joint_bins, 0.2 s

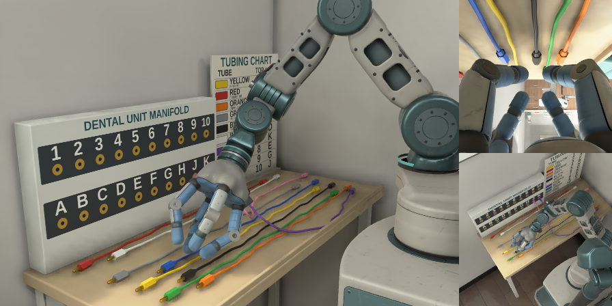R joints 68 -87 31 119 -42 9 -101, 418 185 881, 0 70 -71, -71 50 50, 32, tips 0 -26 157, 26 0 158, 0 26 158, -26 0 158. Torso joints 562. Camera -70 745 1212, 58 -79 -23, -81 -59 -1

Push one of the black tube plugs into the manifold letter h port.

127 129 130 127 126 129 126 51 128 128 128 128 128 128 128 128 128 128 128 128 128
